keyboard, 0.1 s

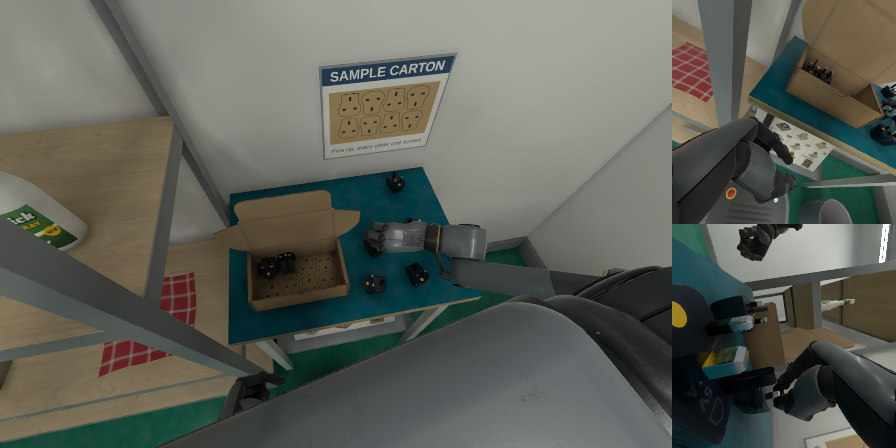R 91 632 372, -54 62 57, -84 -43 -32, 0, tips 16 38 124, 24 52 125, 6 44 70, -13 40 62. L -113 671 36, 80 55 24, 53 -47 -71, 4, tips 17 -32 123, 25 -61 125, 6 -44 75, -13 -40 67. Base. Head -21 57. Camera 1490, 0 84 54, 100 0 0

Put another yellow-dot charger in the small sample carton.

R> r10 ring 0 1 -1
